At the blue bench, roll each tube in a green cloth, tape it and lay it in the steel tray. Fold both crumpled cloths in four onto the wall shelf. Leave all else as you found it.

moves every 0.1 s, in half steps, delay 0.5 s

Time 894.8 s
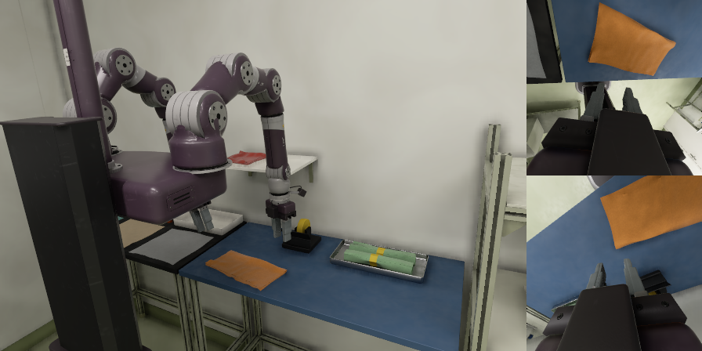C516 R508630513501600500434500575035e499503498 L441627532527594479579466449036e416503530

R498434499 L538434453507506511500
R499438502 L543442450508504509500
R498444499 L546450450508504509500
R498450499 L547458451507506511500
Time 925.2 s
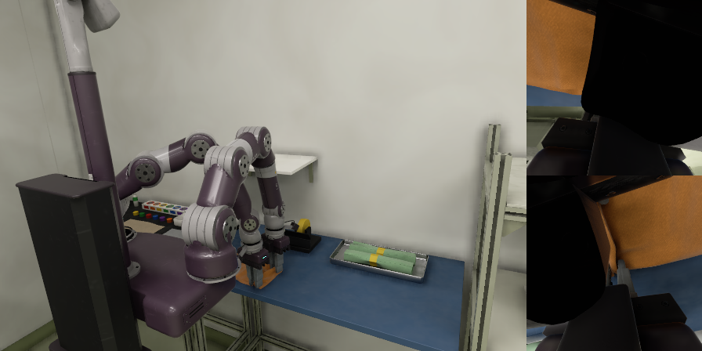C516 R501668521498600498428500570026e490547495 L484668501502600503576500435026e452548494

L498504499
R498504499
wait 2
R498502499
L496502499
R498504499
hold
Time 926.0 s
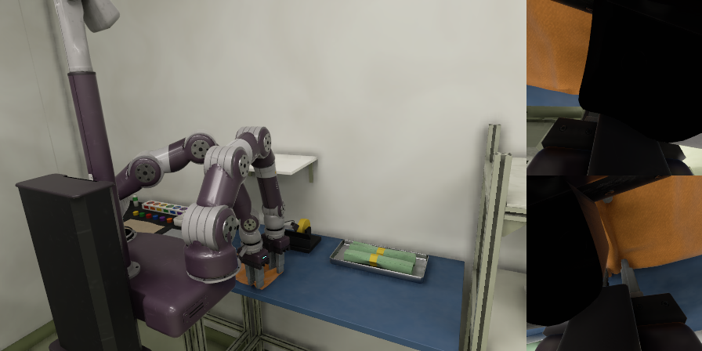C516 R501668521499600498428501570026e490547495 L484668501502600503576500435026e452548494

L498504499
R498502499
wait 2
R498504499
L496502499
hold
R498502499
L498504499
hold
R498504499
hold
L497502500
hold
R498502499
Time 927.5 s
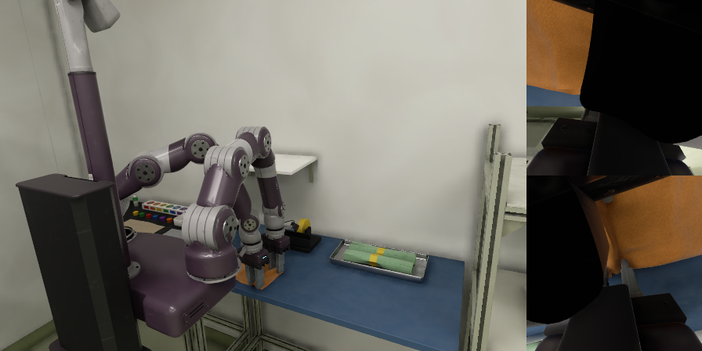C516 R501668521499600498428501570026e490547495 L484668501502600503576500435026e452548494

L498504499
hold
R498504499
hold
L497502500
R498502499
hold
L497504497
R498504499
hold
L497502500
R498502499
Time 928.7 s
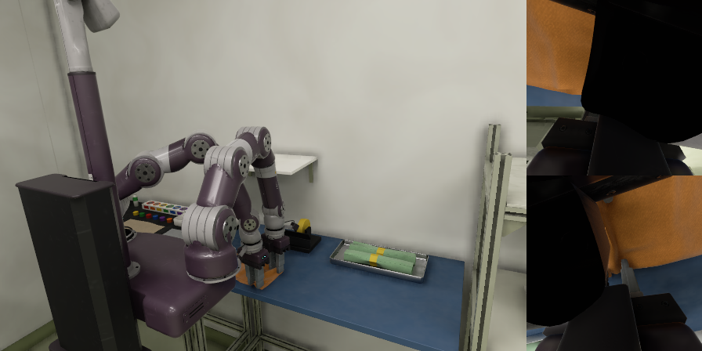C516 R501668521499600498428501570026e490547495 L484668501502600503576500435026e452548494

L498504499
hold
R498504499
hold
hold
R498502499 L497502500
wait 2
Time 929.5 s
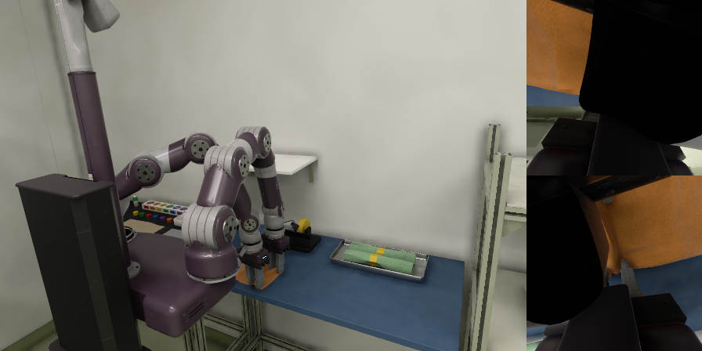C516 R501668521499600498428501570026e490547495 L484668501502600503576500435026e452548494

R498504499 L497504497
R498504499500500500510 L497504497500500500510
hold
R498502499 L497502500
hold
R498502499500500500510 L498504499500500500510
R498504499
hold
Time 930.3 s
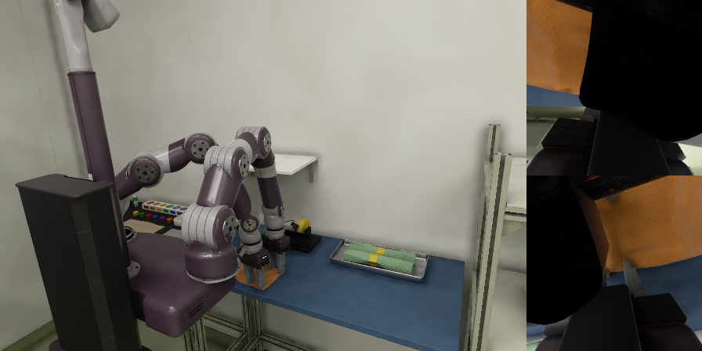C516 R501668521499600498428501570036e490547495 L484668501502600503576500435036e452548494

L497502500
R498502499502500501506 L496502499500500500506
hold
L497504497
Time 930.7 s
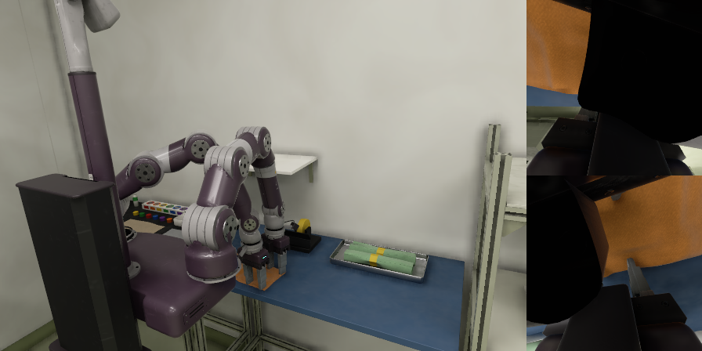C516 R501668521499600497428501570046e490547495 L484668501502600503576500435046e452548494

hold
R498504499
hold
hold
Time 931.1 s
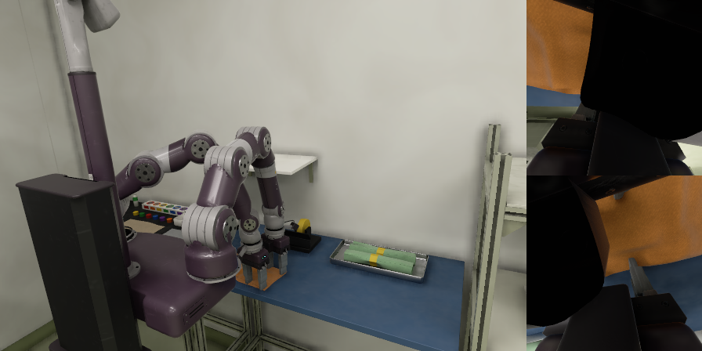C516 R501668521499600498428500570052e490547495 L484668501502600503576500435051e452548494

R497496497 L497496500
R496488499499500502497 L494488501499500502497
R492480504 L491480505
R484474510500498500497 L486474512
R471474523500494500500 L474474523498498499500
R458476536500492500500 L462478534498496499500
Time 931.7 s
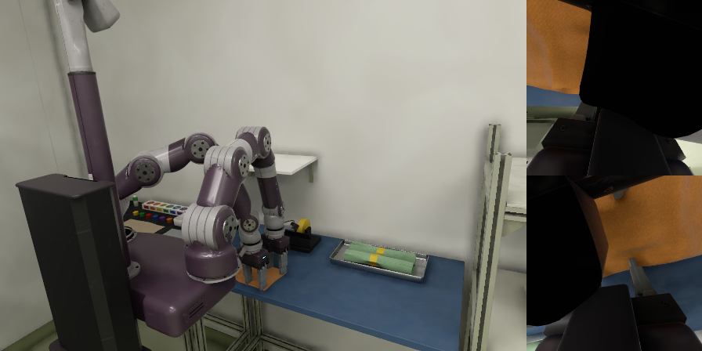C516 R501668521499600498428501570052e490547495 L484668501502600503576500435051e452548494

R452484544500494500500 L456486542500496500500
R451492542502494501500 L456492542
R453500539502492501500 L457500540499498502497
R456504539502492501500 L461506535499496502500
